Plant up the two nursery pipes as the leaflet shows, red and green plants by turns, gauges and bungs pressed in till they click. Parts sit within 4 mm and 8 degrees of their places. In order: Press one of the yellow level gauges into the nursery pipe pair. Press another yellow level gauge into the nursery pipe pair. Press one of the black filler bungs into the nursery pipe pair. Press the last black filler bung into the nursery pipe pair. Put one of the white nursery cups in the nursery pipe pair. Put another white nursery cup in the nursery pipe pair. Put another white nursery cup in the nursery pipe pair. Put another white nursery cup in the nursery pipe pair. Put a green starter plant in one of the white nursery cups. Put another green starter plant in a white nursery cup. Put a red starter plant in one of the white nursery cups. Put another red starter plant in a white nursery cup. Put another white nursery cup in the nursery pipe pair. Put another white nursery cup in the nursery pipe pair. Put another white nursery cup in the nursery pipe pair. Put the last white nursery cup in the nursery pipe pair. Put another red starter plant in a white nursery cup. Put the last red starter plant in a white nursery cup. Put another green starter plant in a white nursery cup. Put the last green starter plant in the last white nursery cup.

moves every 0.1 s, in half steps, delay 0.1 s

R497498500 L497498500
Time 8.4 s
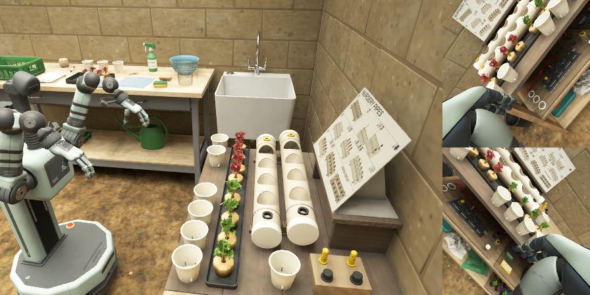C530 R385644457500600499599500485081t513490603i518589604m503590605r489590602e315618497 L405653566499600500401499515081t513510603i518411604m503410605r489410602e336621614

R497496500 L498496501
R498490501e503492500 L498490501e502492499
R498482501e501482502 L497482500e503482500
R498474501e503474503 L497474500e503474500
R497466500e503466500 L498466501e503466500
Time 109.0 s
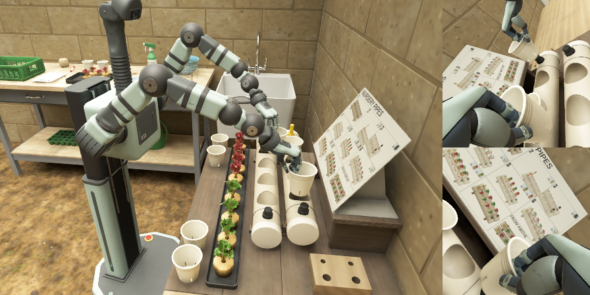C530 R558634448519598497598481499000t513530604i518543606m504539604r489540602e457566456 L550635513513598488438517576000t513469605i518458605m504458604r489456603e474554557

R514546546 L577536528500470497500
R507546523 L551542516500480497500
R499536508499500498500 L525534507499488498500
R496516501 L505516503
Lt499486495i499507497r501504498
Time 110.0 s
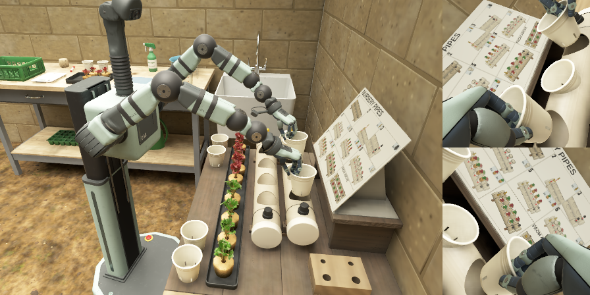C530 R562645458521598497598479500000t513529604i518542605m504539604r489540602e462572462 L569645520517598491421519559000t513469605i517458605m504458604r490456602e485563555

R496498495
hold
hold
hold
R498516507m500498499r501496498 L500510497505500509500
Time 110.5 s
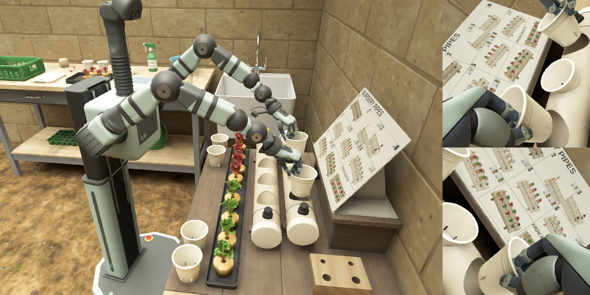C530 R562645458521598497598479500000t513530604i517543606m504540604r489541603e462572461 L569645520517598491422519559000t513469605i517458605m504458604r490456602e485563555

R499534511 L502526496509500516500
R501552510 L500548497506500513500
R500556503 L500560500
R497552500 L497558500
R496540498500498500500 L497546500
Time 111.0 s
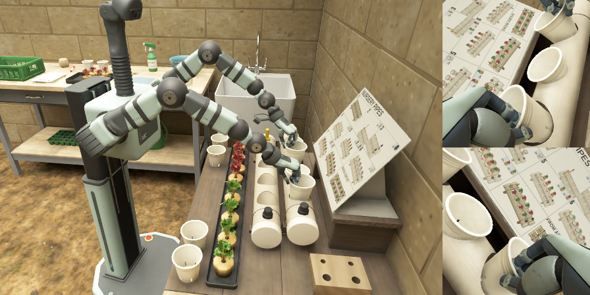C530 R563656459521598497598479500000t513530604i517543606m503539604r490540603e465577462 L569656520509599495420510560000t513469605i517458605m504458604r490455602e489569553

R494530500 L496536498
R497524500 L496528498i500505498r501504498
R497514500 L497516500
hold
Lr500502499
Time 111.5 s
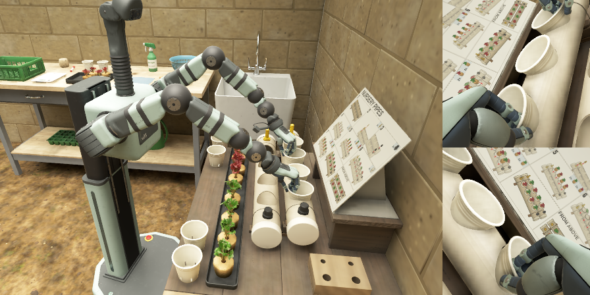C530 R563663459521598497598479501000t513530604i517543606m503539604r490540603e468582462 L569664519509599495420510560000t513470605i518458605m504458604r490456602e493574552

hold
hold
hold
hold
R494498500
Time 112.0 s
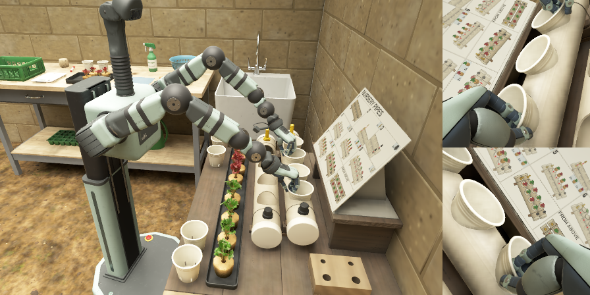C530 R562663459521598497598479501000t513530604i517543606m503539604r490540603e468582462 L569664520509599495420510560000t513470605i518458605m504458604r490456602e493574552

hold
hold
hold
R497496500t499506498i500496498m500499499r500499499 Lt500493498i500502499r500501499
Rt500501500i500499500m500499500r500499500 L496494498t499500500i500499500r500501500
R497490500t500499500i500501500m500501500r500501500 L496490498t500501500m500499500r500499500
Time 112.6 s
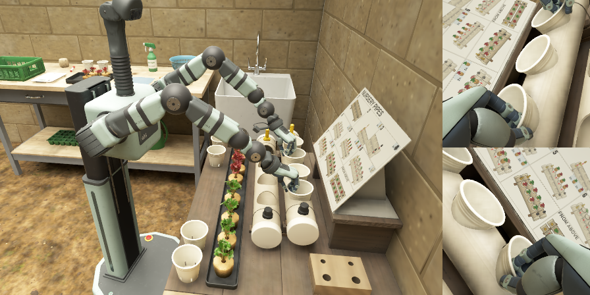C530 R562663459521598497598479501000t513529604i518543605m503539604r489540603e468581462 L569664519509599495420510560000t513470605i518458605m504458604r490455602e493574552

R496482501i500501500 L497484500
R496468501t500500499m500502500r500502500 L497468500t500500499i500498501m500498500r500498500
R493454495t500500499i500505501m500502500 L493452498i500497501m500498500r500498500
R477450480500496503500t500496499i500509500m500506500r500505500 L477452488500506500500t500503499i500492501m500495500r500494500
R456458459500490503500t499492500i500517498m500513501r500511499 L458462473501512502500t500507499i500484500m500491501r500492500
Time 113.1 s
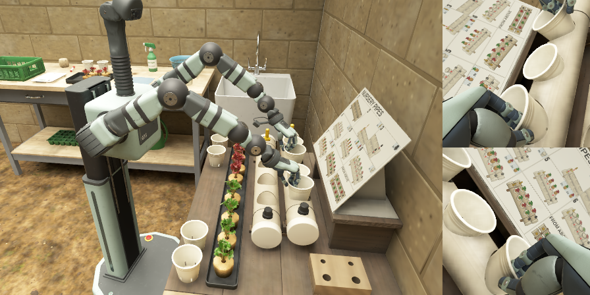C530 R562656459520598497598480502003t513527604i517543606m503542604r489543603e466578462 L568656519509599495421511560004t513473605i518457606m504456604r490453602e490570553

R436472439500484506500t499489500i500517498m500515501r500519501 L436478457503520503500t500509500i500484500m500488501r500490500
R425484425501482507500t500489500i500514499m500516501r500513500 L424488446504524502500t500510500i500486498m500487501r500490500
R419492422499480508500t500489501i500510501m500514501r500512499 L420494445504526502500t500511501i500488499m500487501r500489500
R419498422499480508500t500489501i500509501m500513501r500510499 L419498446503526503500t500511500i500489499m500487500r500488500
R420500423499478508500t500488500i500510500m500512500r500512500 L417500447503526503500t500512500i500489500m500488500r500488500
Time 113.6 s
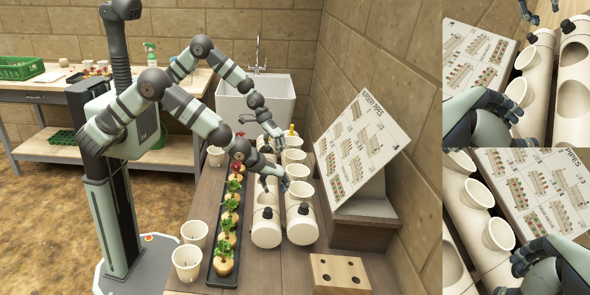C530 R544651442515599499597485517039t512512604i517564605m503563605r489562602e456567450 L551652507507600496434507575036t512486605i518437605m504438605r490438602e482562549

R420500426501478507500t500488500i500511500m500511500r500513500 L417502447504526505500t500512500i500489500m500488500r500488500
R419502425501480507500t500488500i500511500m500511500r500513500 L419504446504528505500t500512500i500489500m500489500r500488500
R420504423499480508500t500489499i500511500m500511500r500512499 L419508446503526503500t500511500i500489500m500489500r500489500
R422510425499480508500t500490499i500510500m500511500r500511499 L419510446503526503500t500511499i500491500m500489500r500490500
R423512426499480508500i500508500m500511500r500511500 L421514449503526503500t500508498i500490499m500489500r500490500e491500484
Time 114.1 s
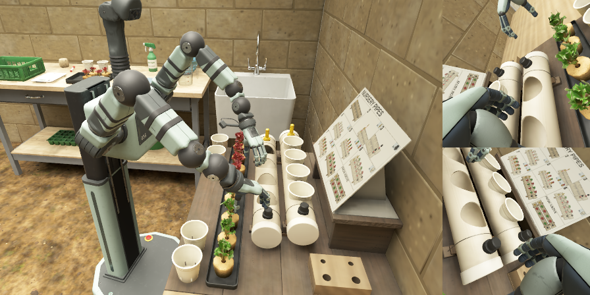C530 R522652421508600501593492535074t512494604i517581605m503581606r489581602e445564434 L529654492503600498454503588072t512504605i518419605m503420605r490419602e474559542

R424520428498480507500i500506499 L424522452503524503500i500493499e501504489
R431528435498482507500 L431528457503522503500r500495500e512510495
R448538452500488506500 L450534469501516502500e519518491
R470540471500492503500 L472534482500510503500t500501500
R485526489 L488524495
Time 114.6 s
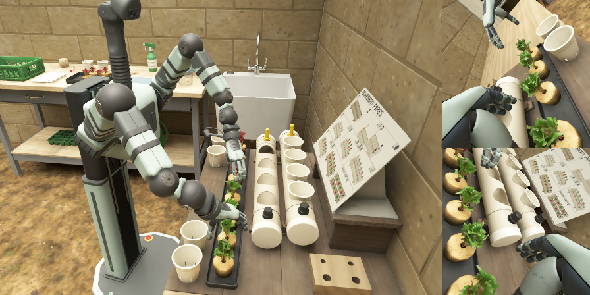C530 R505660404502600501587498549081t512490603i517589604m503590606r489591602e439568421 L513661481501600500471500596081t512510603i518411604m503411605r489410602e474560539

L496508501
hold
hold
hold
hold
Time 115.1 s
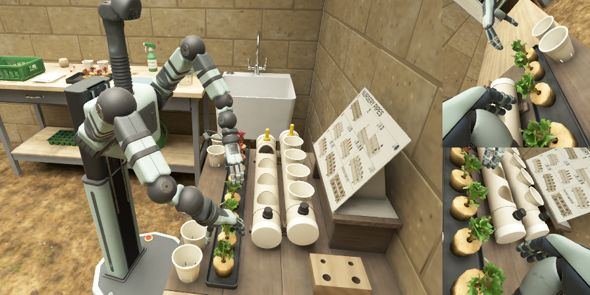C530 R504662404502600500587498550081t512490603i517589604m503590606r489591602e439570419 L511663480500600500472500596081t512511603i518411604m503411605r489410602e475561537

R503500503 L503500503
L502500506
hold
hold
hold
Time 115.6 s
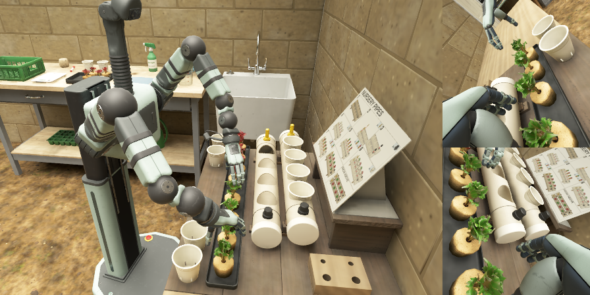C530 R504662404502600500587498550081t512489603i517589604m503590606r489591602e440570419 L512663481499600500472500596081t512511603i518411604m503411605r489410602e476562537

hold
R500522503500498503500t500509502i500497501m500496500r500496500 L503520500500500497500t500491502i500503501m500504500r500504500
R501546504498498504500t500512501i500493501m500493499r500493500 L504542499t500488502i500507501m500507500r500507500
R501556504t500514501i500490501m500490500r500490500 L504552499t500486501i500510501m500510500r500510500e535536491
R500554503t500513500i500490500m500489500r500490500 L503548500500502500500t500488500i500510500m500511500r500510500e539536503
R500540503t500511500i500490500m500489500r500489500 L500536503t500490500i500510500m500511500r500511500e531530502
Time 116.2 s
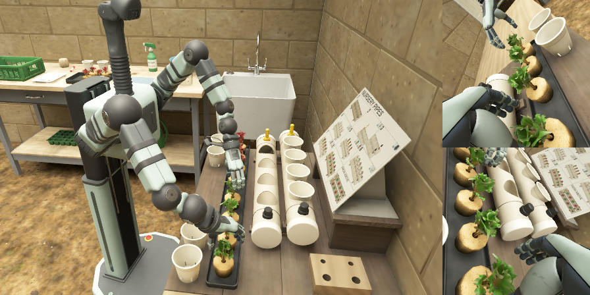C530 R504670404500600500586500551069t512501604i517582606m503583605r489583603e443575418 L513670480501600500472500596070t512500605i518418606m504417605r490417602e480566535

R498524504t500512500i500490500m500489500r500489500 L495524504t500490500i500510500m500511500r500511500e519520497
R497510503t500512500i500489500m500489500r500489500 L497510503t500489500i500511500m500511500r500511500
Rt500511500i500489500m500489500r500489500 L497502503t500489500i500511500m500511500r500511500
Rt500510500i500489500m500489500r500489500 Lt500489500i500511500m500511500r500511500
Rt500506500i500489500m500500499r500489499 Lt500490500i500511500m500511500r500511500
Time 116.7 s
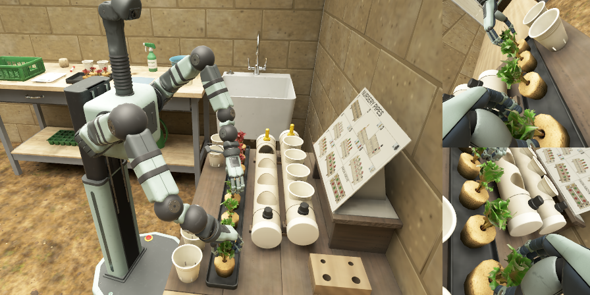C530 R504677404500600500586500551036t512517605i517565606m503567606r489566603e446579417 L513676480501600500473500596037t512484605i518435606m504435605r490434603e484570536

Rt500500499i500498499m500499499r500497500 Lt500501499i500501499m500506500r500506500
Rt500507498i500498499m500498499 Lt501494498i500503499m500499499r500502499
Rt501514497i500496499m500496500r501498499 Lt501487497i500504499m500499499r500502499
Rt501516497i500494499m500495500 Lt501483496i500506499m500500499
Ri500493499m500495499 Lt500485497
